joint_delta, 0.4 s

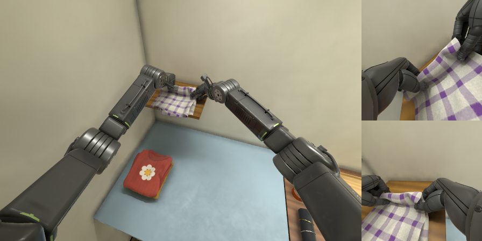R joints 63 13 -57 59 47 -40 75, 728 6 372, 17 75 -64, 95 -29 -9, 0, tips 13 30 106, 18 43 106, 3 41 106, -11 39 103, -23 39 92. L joints 59 9 -34 57 25 -54 12, 752 104 370, 26 -6 -96, -94 22 -26, 0, tips 13 -31 105, 15 -43 106, 5 -38 54, -8 -35 48, -18 -35 44. Torso joints 939. Base. Camera 137 7 810, 69 6 -72, 9 -100 0

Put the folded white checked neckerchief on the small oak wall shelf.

R514483504449539505459500t500513496i499493497m501495498r500500500l500500500 L526481499438511517479501t501489497i501510496m500501500r500501500l500501501
